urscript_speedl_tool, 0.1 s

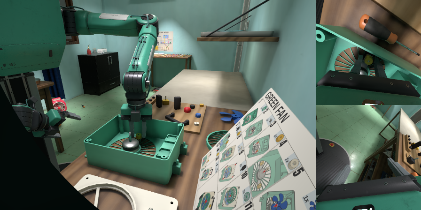R -389 361 663, 26 57 78, 77 -61 18, 110. L -79 360 594, 0 100 0, 100 0 -2, 33. Base. Camera 1153, 0 37 93, 100 1 0

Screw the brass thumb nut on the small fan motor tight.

speedl(in_tool([0.000, 0.000, 0.000, 0.00, 0.00, 0.00]), a=5) # right
rq_move(0) # right
speedl(in_tool([-0.002, 0.006, 0.000, 0.00, 0.00, -1.48]), a=5) # left
rq_move(179) # left
set_base([0.000, 0.000, 0.00])
